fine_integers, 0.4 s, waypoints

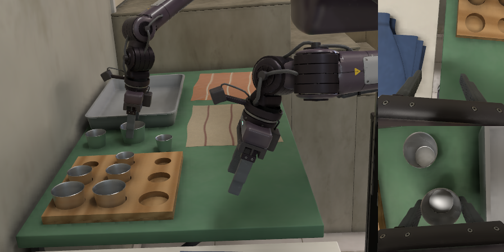R 566 -217 36, 21 0 -98, 1 -100 0, 70. L 279 263 114, 39 0 -92, 0 -100 0, 75. Base. Camera 272 1133 556, 9 -93 -36, -99 -7 -8
56628,-21652,3610,-31228,-189,-3394,6964,27856,26320,11357,-30763,-59,-6251,7511,0,0,0

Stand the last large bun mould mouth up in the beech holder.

56330,-20508,9010,-31226,-196,-3413,6687,27855,26321,11359,-30762,-58,-6253,7511,-12,2,-2
